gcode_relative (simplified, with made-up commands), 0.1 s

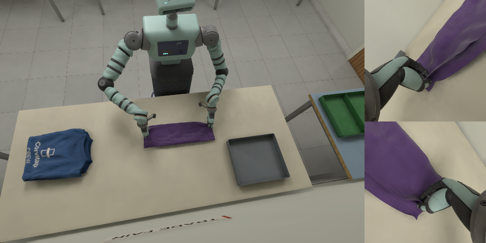R 501 -228 23, -37 4 -93, 92 -7 -38, 9, tips 13 28 105, 18 50 105, 3 50 105. L 505 208 11, 14 0 -99, -99 5 -14, 2, tips 14 -35 102, 18 -49 104, 3 -51 104. Base. Camera 955 -130 1202, -39 12 -92, 15 99 6

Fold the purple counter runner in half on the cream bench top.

T1 G91 G1 X0.0 Y0.0 Z0.0 A0.0 B0.0 C0.0 S9.3
T2 G91 G1 X0.0 Y0.0 Z0.0 A0.0 B0.0 C0.0 S7.8
T2 M100 (thumb) -0.1 2.0 0.3
T2 M100 (index) 0.1 -1.3 0.6
